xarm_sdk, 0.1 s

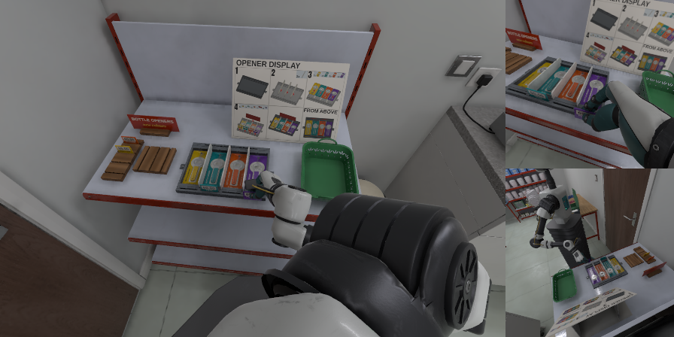R 322 -355 913, 43 24 -87, 57 -82 5, 0, tips 15 39 124, 24 51 126, 7 52 125, -11 43 56, -22 42 51. Base. Head -46 51. Camera 41 -60 1543, 43 -45 -78, -72 -69 0
arm.set_servo_cartesian([322.3, -354.9, 913.5, 176.7, -29.3, 36.5])
arm.set_gripper_position(0)
arm.move_thumb(15.1, 38.6, 124.2)
arm.move_index(24.2, 51.4, 126.1)
arm.move_middle(7.0, 51.9, 125.5)
arm.move_ring(-10.6, 42.7, 56.2)
arm.move_little(-22.0, 42.0, 51.3)
base.move(0.0, 0.0, 0.0)
head.move(-46.4, 51.1)

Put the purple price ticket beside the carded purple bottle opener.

arm.set_servo_cartesian([326.2, -359.7, 913.8, 177.1, -27.8, 36.4])
arm.set_gripper_position(5)
arm.move_thumb(17.0, 54.1, 118.4)
arm.move_index(22.3, 43.3, 122.7)
arm.move_middle(5.9, 44.7, 121.6)
arm.move_ring(-10.8, 43.0, 56.0)
arm.move_little(-21.3, 41.2, 52.1)
base.move(0.3, 0.0, 0.0)
